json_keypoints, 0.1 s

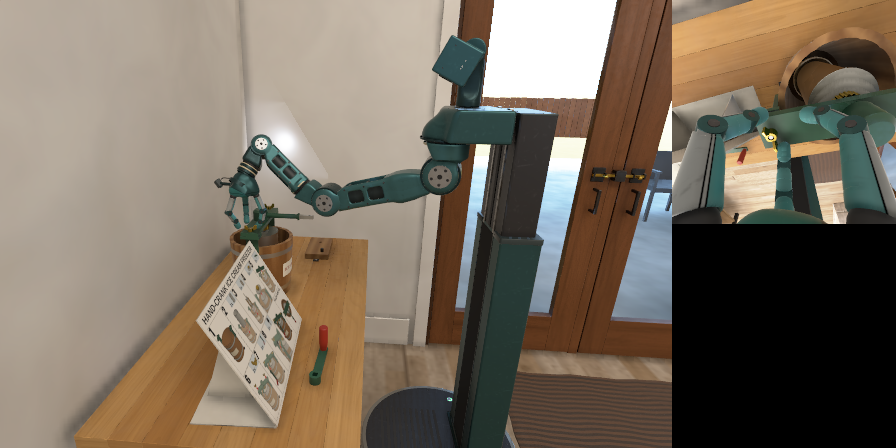R 658 -78 283, 0 0 -100, -69 -72 0, 48, tips 0 -30 152, 26 15 152, -32 19 154. Base. Camera 294 1113 710, 6 -94 -33, -100 -7 1
{"arm": {"points": [658.4, -77.4, 402.8, 681.7, -53.1, 282.6, 634.5, -102.7, 282.9], "thumb": [0.0, -30.1, 152.2], "index": [26.1, 15.1, 152.4], "middle": [-32.4, 18.7, 153.8]}, "base": [0.0, 0.0, 0.000]}

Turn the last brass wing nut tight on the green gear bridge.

{"arm": {"points": [656.7, -76.0, 402.6, 679.4, -52.4, 282.5, 633.5, -100.6, 282.8], "thumb": [0.0, -30.1, 152.1], "index": [26.0, 15.5, 152.3], "middle": [-29.4, 16.7, 153.8]}}
